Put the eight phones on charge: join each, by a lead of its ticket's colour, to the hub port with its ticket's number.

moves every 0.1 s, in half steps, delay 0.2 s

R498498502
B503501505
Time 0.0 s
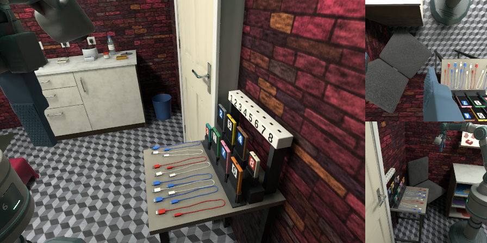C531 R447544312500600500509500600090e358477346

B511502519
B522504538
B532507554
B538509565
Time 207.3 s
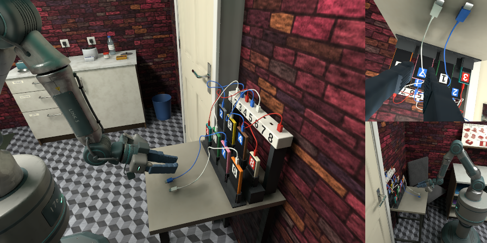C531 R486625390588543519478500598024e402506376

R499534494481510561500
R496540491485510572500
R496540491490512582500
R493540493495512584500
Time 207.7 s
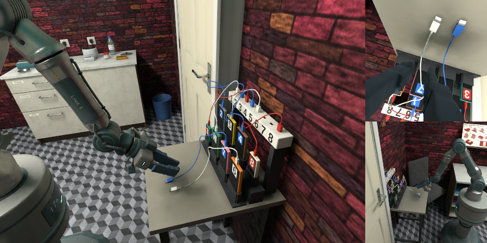C531 R487632388568573509484504599024e396502378

R489540494501512587500
R487548494510510584500
R488552497515508572500
R492560501512504543500
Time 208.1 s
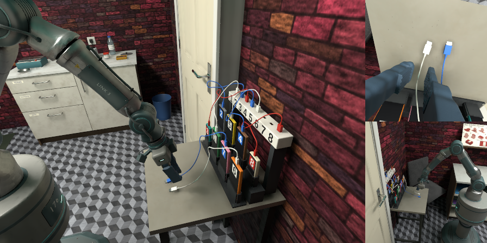C531 R486640387518598506491496600024e406510378

R494554503
R494532503
hold
R498498500500500500500
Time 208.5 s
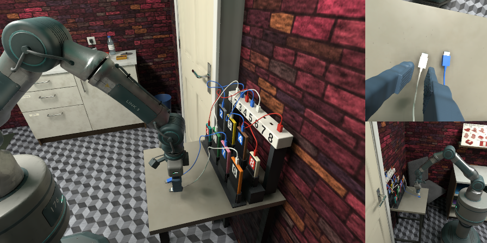C531 R485650388499599511494489599024e416520377

hold
hold
R496510502
R496520502498498500500
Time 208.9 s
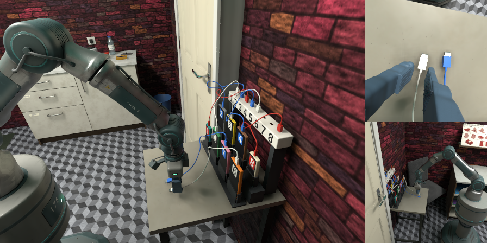C531 R485651388499599511494489599024e416521377

R496524504
R498516504
R498510502
R498506500
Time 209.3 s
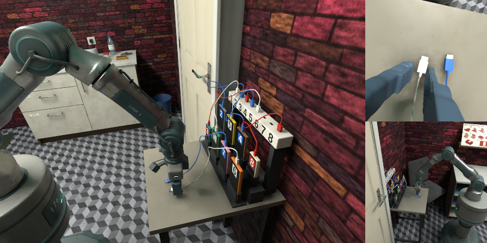C531 R485655388499599510494490599024e418523377

R498502498
R499500494
R499500494
R498502498
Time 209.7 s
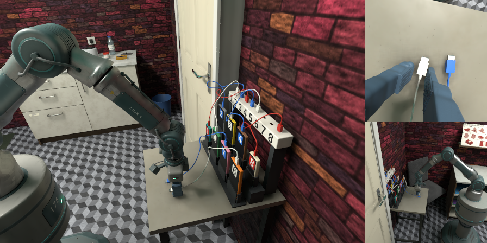C531 R485656388499599510494490599024e418524378

R498504500
R498504500500500500477
hold
hold
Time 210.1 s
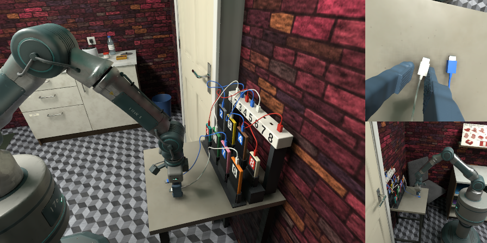C531 R485656387499599510493490599024e419524377

hold
hold
hold
R506478501498496500500
R514454501496486500500
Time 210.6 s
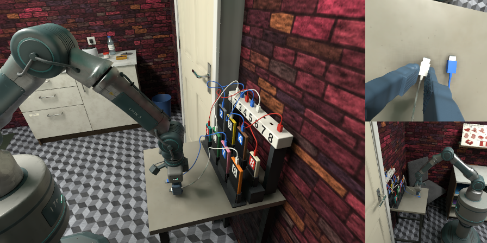C531 R485656387499599511493489599014e419524377

R520444502494456495500
R518454504495424493500
R517466506493406492500
R515470506494400493500
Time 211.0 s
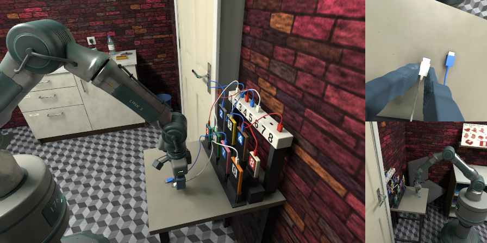C531 R488648388499600507466493594014e416521378

R514472504493400496500
R516464503492404494500
R526438507484426477500
R537406508478452455500
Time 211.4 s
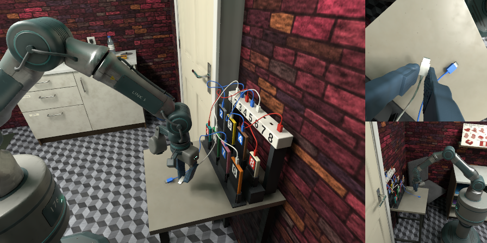C531 R491643388500600503419498558014e416520380

R546378509482476433500
R550370511496488424500
R552366514511492421500
R550364519524490423500
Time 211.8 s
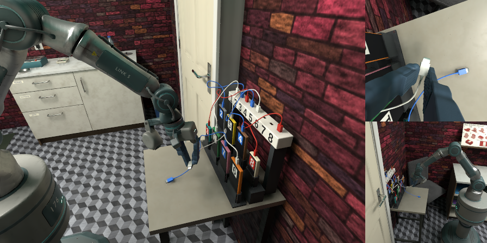C531 R499624390533594494410533529014e405509383

R553362519530488424500
R558366517536490424500
R575388522554498433500
R588416525577504449500
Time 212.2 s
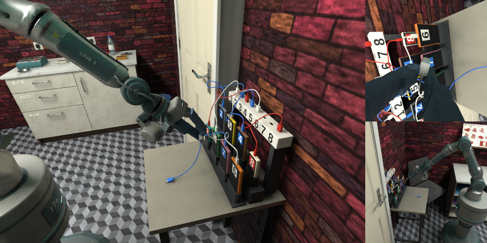C531 R512594394579559513440572534014e387495378

R601454527589514480500
R608480524591524507500
R609492523591530523500
R607498522588532526500
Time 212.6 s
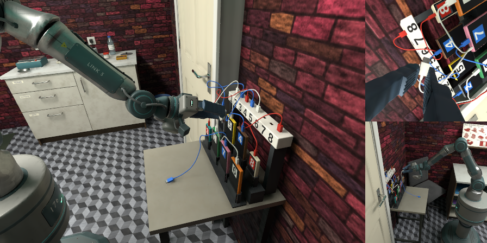C531 R531583399590532530458551575014e398503376

R610500523569526522500
R613502522546518515500
R597504520525510508500
R570506513
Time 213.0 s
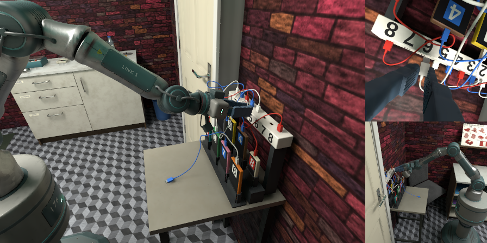C531 R553583404590531530468503595014e412515379

R536502505
hold
R501498498
hold
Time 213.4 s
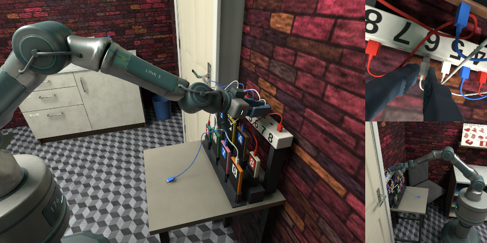C531 R563584406590531529470498595014e417522380

hold
R498498501
hold
hold
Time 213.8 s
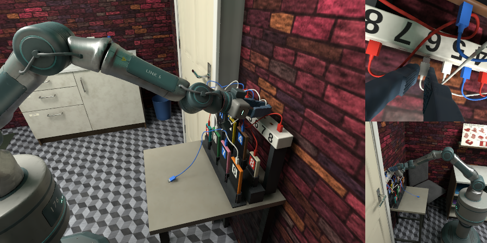C531 R563584406590531529470498595014e418523380

hold
R498498501
hold
hold
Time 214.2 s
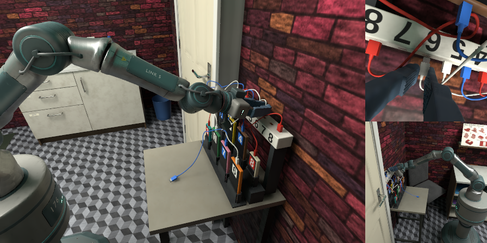C531 R563584406590531529470498595014e418523380

hold
hold
R500498500504494495500
R502498501505490491500
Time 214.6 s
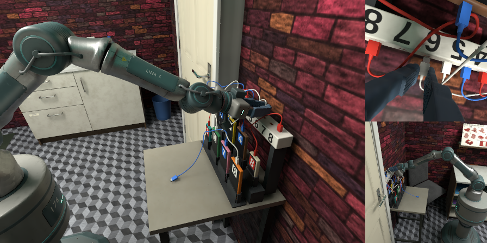C531 R563584406590531529470498595014e418523380

R501502498505492491500
R498502499
R496506501
R497512501
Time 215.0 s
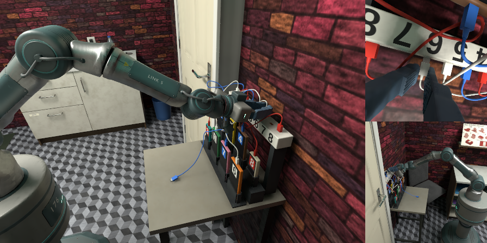C531 R563585406590526534465497594014e419525378

R497516501
R497522501
R497526501
R497530501
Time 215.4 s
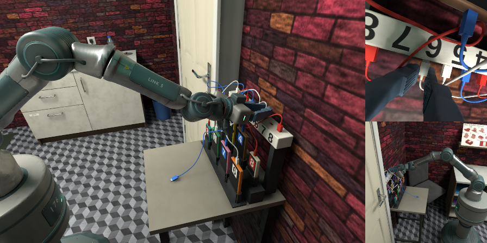C531 R563586406591525534465498594014e420526378

R498524499
R498522499
R498514499
R498506499
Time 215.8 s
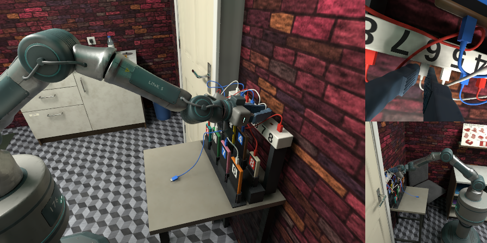C531 R563587406591524534465498594014e421527378

R497498501
R497492501
hold
hold
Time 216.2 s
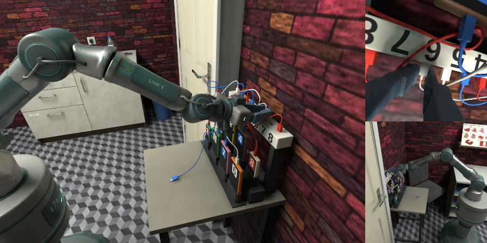C531 R563587406590526534465498594014e420526378

hold
R496496501
R496500501500500500510
R496500501500500500507
hold
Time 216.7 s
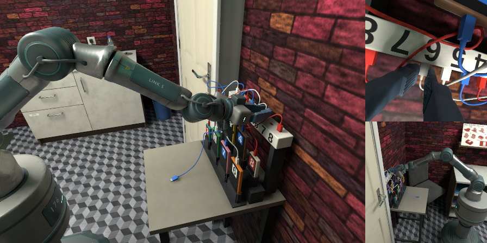C531 R563587406590526534465498594014e420526378

hold
R492500498
R469496490
R439492481
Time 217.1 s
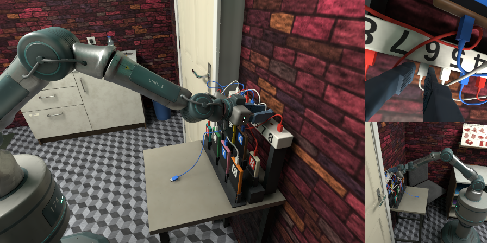C531 R563587406590526534465497594021e420526378

R406482466
R381482459
R367494456
R365516464497502503503
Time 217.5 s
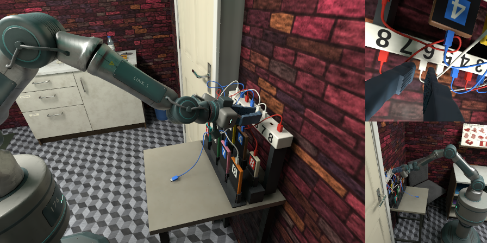C531 R550586401590526534466498594021e414518376

R376554476480514523500
R385586487464524547500
R389608501461520565500
R389618507467512572500
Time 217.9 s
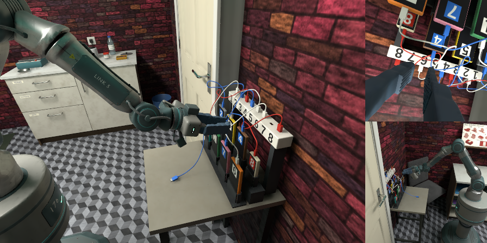C531 R522594394588542522474504596024e396501376

R391622509475504576500
R390620512481502578500
R389618510487498580500
R388616512497496578500
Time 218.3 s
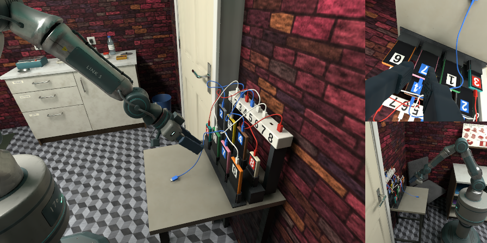C531 R501618395558581507475510596024e394501381

R400612516510494569500
R418604518518494555500
R450588514513496533500
R476568511
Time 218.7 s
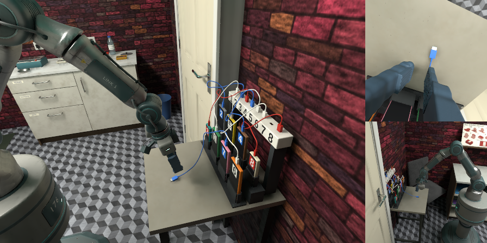C531 R483638397520598509471497596024e402506382

R493538508
R497512503
hold
hold
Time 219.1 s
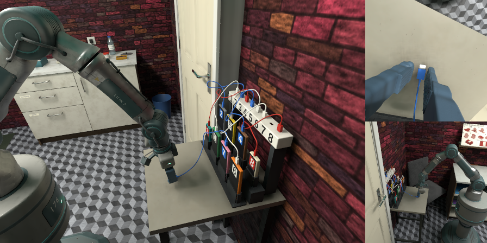C531 R479651399510599513470490595024e410514382

hold
hold
hold
R501498498
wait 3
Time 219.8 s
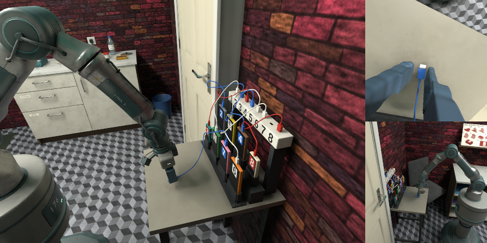C531 R479650399510599513470490595024e410515382

R510496508501494511500
R521494513500490519500
R526500516499488521500
R519504511498492516500
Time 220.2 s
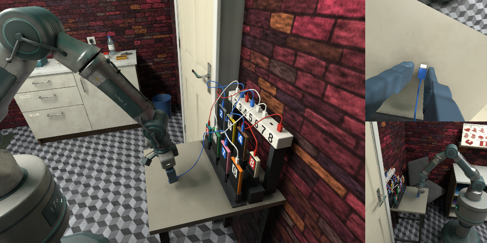C531 R480650399508599514469489595024e411515382

R510502508499494508500
R503500503499498502500
hold
R498498499
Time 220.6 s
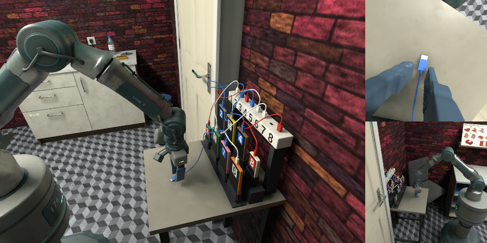C531 R484651402495599513465486593024e417523384

hold
R498502499499500497500
R497512501496498494500
R497518503496496494500
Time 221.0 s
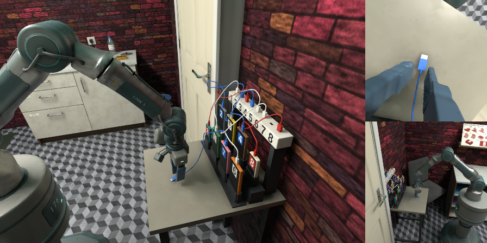C531 R484651402495599513465487593024e417523384

R497520503
R497516501
hold
R500502500
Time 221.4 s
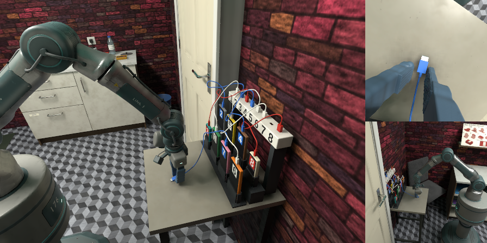C531 R484655402498599511463489592024e418523385

R500498496
R501500494
R500502496
R498504499
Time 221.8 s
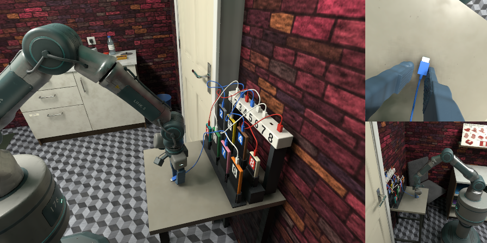C531 R484656402498599511463489592024e418524385

hold
R498502499500500500476
hold
hold
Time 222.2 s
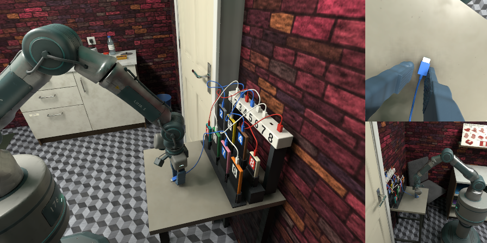C531 R484656401498599511463489592024e419525385

hold
hold
hold
hold
